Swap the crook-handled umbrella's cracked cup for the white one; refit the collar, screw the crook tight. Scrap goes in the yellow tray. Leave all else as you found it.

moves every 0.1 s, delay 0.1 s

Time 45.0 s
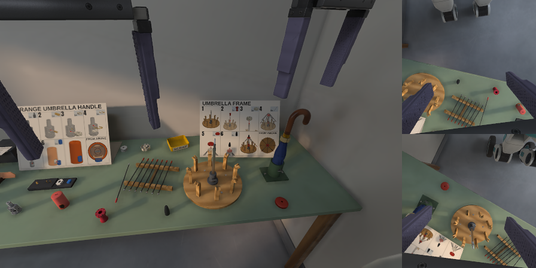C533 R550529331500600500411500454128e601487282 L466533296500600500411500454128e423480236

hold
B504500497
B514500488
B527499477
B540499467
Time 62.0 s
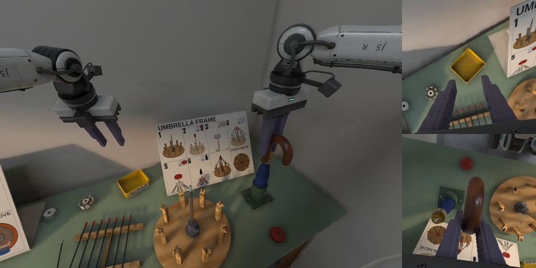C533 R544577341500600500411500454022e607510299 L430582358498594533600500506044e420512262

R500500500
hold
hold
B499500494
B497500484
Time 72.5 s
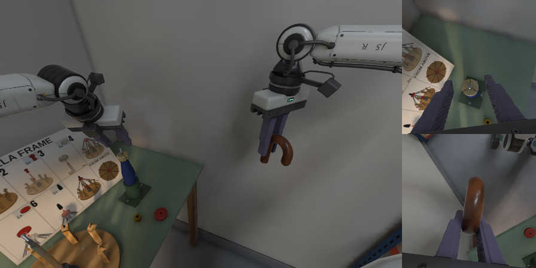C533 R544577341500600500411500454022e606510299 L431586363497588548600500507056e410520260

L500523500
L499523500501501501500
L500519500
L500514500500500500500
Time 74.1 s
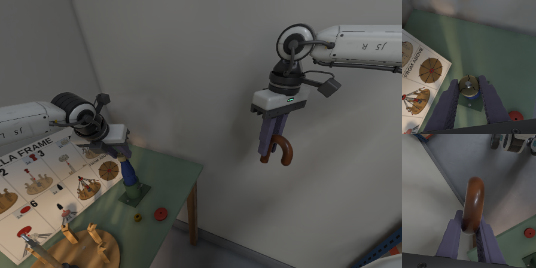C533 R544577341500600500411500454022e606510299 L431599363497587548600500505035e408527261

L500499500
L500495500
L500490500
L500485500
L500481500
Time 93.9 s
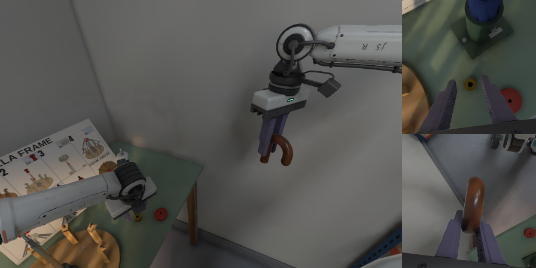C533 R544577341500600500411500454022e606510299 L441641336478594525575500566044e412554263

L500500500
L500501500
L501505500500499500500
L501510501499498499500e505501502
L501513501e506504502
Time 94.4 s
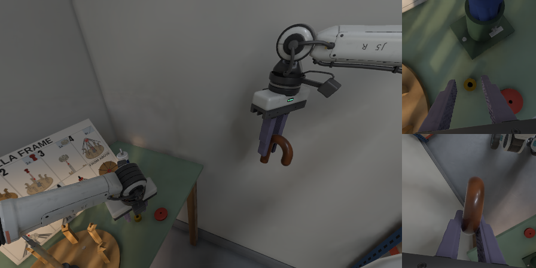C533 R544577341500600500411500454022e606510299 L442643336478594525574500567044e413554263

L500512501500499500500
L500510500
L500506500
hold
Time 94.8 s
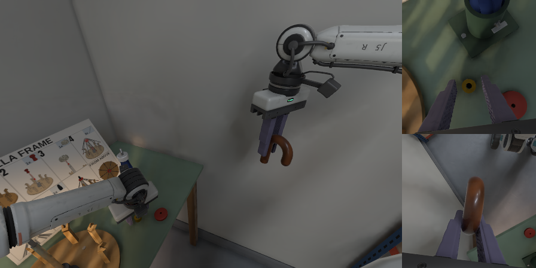C533 R544577341500600500411500454022e606510299 L442648336478595524573500568044e415557264

L500501500
L500500500500500500476
hold
hold
L500500500
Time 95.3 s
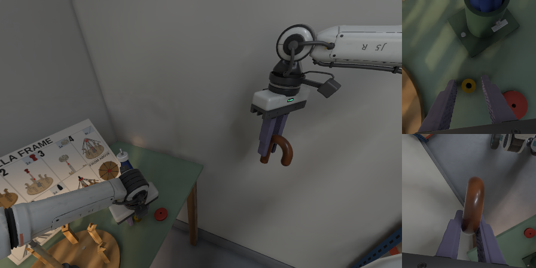C533 R544577341500600500411500454022e606510299 L442649336478595524573500568040e415557264

hold
hold
L500499500
L500496500
L500491500
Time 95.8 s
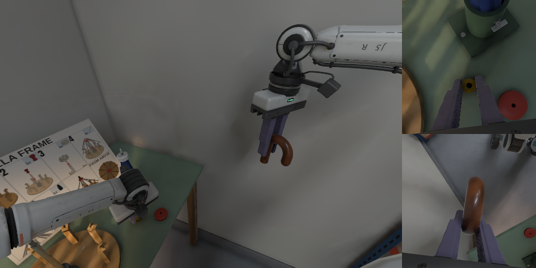C533 R544577341500600500411500454022e606510299 L442648336478595524573500568024e415557264

L500486500
L500483500
L500484500
L500488500
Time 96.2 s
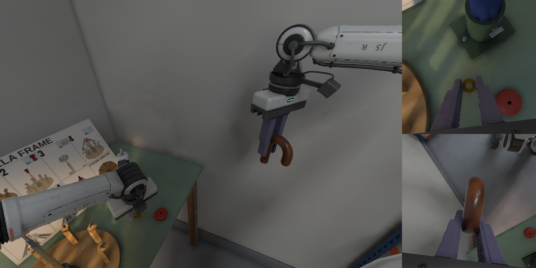C533 R544577341500600500411500454022e606510299 L442642336478594524573500568024e414554264

L500494500
L500498500
hold
hold
L499494501500502500500
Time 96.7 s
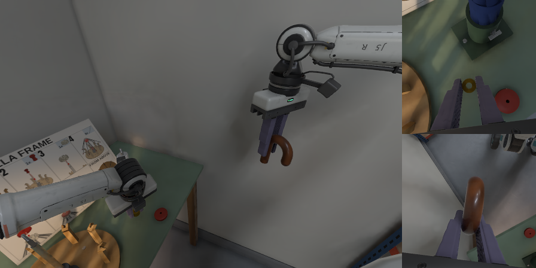C533 R544577341500600500411500454022e606510299 L442640336478595524573500568024e413552264

L498486503500504500500
L497474506500507500500
L496464508500511500500
L496455509500513500500
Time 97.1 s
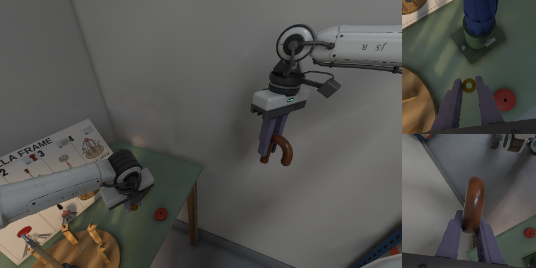C533 R544577341500600500411500454022e607510299 L441633337479594525577500563024e411549263

L495451511500514500500
L495450513500515500500
L494450514501515500500
L495451515501515500500
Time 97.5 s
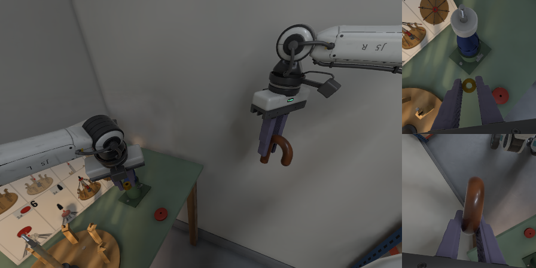C533 R544577341500600500411500454022e606510299 L439612342485594529589500545024e407538261

L494452517500515500500
L492456522500514501500
L490462527501514500500
L490476528501512499500
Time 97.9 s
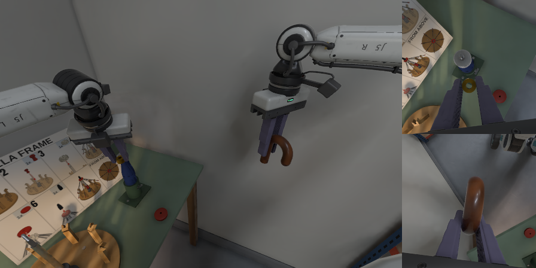C533 R544577341500600500411500454022e606510299 L435589352493594532598500521024e408530261

L490489527502510498500
L492498521502507497500
L494502514501504497500
L497506507501502498500
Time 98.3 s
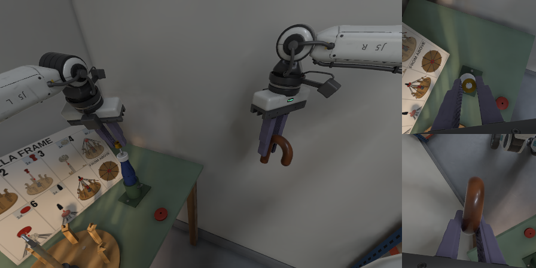C533 R544577341500600500411500454022e606510299 L432585362502594534600495508024e416530265

L499509502
L499506500
hold
hold
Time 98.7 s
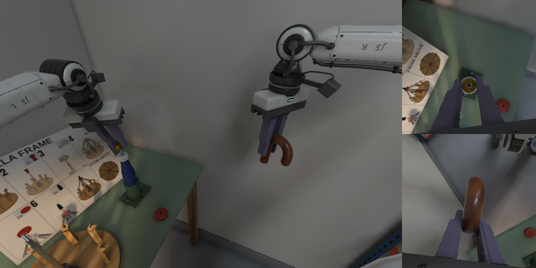C533 R544577341500600500411500454022e607510299 L431587363503594535600494507024e417532266

L500500500500501500500
L500501500500504499500
L500502499500506498500
L500504499
L500505500
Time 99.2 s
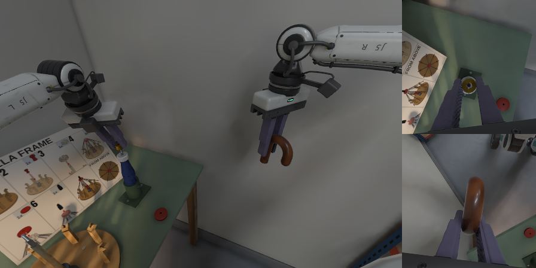C533 R544577341500600500411500454022e606510299 L431588363506594535600493503024e416533266

L500505500
L500505500
L500505500
L500505500
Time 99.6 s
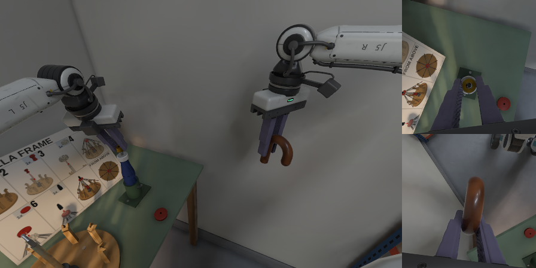C533 R544577341500600500411500454022e606510299 L431590363507594534600492501024e416534266

L500505500
L500506500
L500506500
L500507500
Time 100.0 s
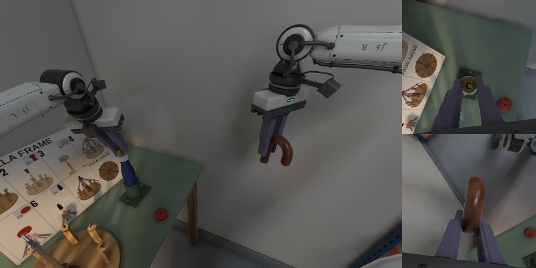C533 R544577341500600500411500454022e606510299 L431592363507594535600493501024e415535265

L500506500
L500505500
hold
hold
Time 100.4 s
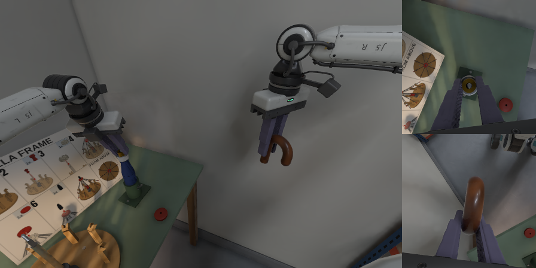C533 R544577341500600500411500454022e606510299 L431595363507594535600492501024e415536266

L500502500500500500521
hold
hold
hold
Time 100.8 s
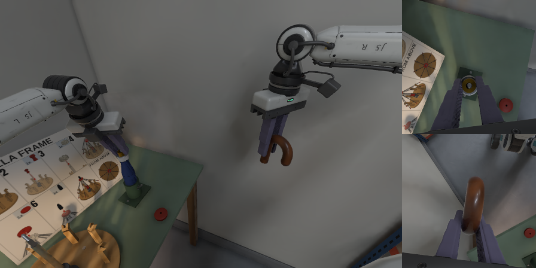C533 R544577341500600500411500454022e606510299 L431595363507593535600493501024e415536265

hold
hold
L500498500
L500494500
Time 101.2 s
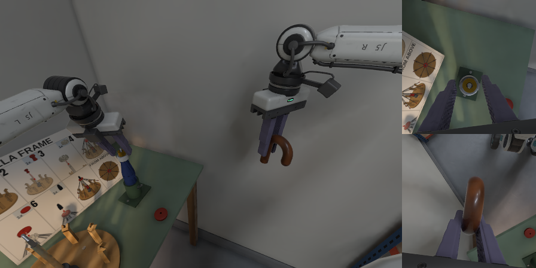C533 R544577341500600500411500454022e606510299 L431595363507594535600493501045e415537265

L500488500
L500482500
L500480500
L500485499500500502500
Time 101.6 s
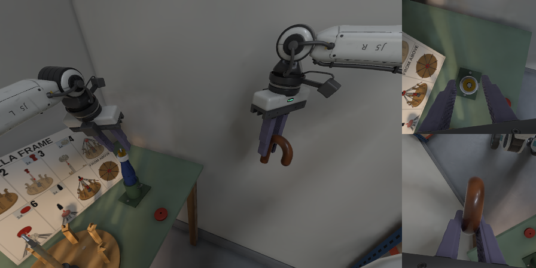C533 R544577341500600500411500454022e606510299 L431591363507594535600492501045e415534265

L499493499500500504500
L498497498499500505500
L499496497500500505500
L500492495500500503500
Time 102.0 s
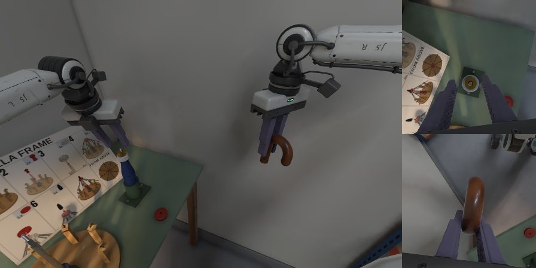C533 R544577341500600500411500454022e606510299 L431586362501594534600498501045e417531266

L500489492
L501491493500500498500
L501495496500500496500
L501498498500500495500
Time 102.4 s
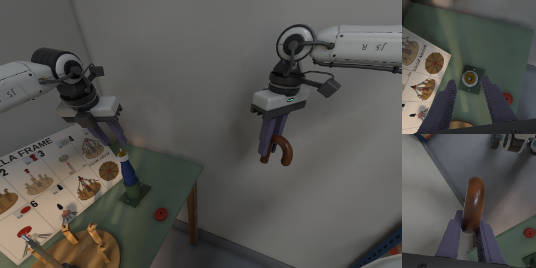C533 R544577341500600500411500454022e606510299 L431582360501594535600498501045e413529264

L501499499500500495500
hold
hold
hold
